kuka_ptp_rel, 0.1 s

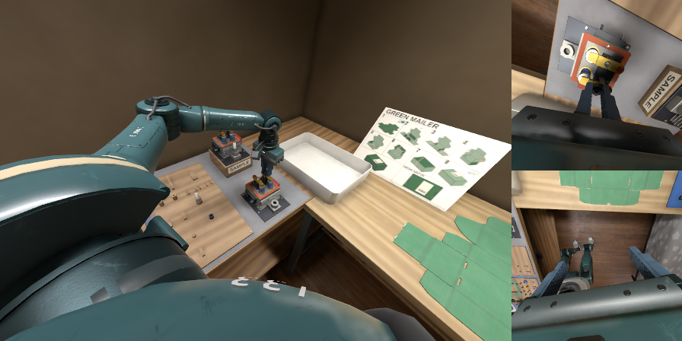R joints -13 131 40 99 -46 101 -147, 368 -310 493, 0 0 -100, 0 -100 0, 110. L joints 84 52 -97 84 -92 78 -154, 514 324 131, 0 0 -100, 11 99 0, 16. Torso joints 480. Base. Head 38 42. Camera 95 52 584, 58 46 -67, 62 -79 0

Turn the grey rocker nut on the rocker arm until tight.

R: PTP_REL {A1 -0.06, A2 0.22, A3 0.09, A4 -0.37, A5 0.13, A6 0.18, A7 -0.13}
L: PTP_REL {A1 1.45, A2 -0.16, A3 -1.91, A4 -0.17, A5 1.03, A6 -0.65, A7 -1.36}
L: GRIP(9.2)
SET_torso({t1 -1.7})
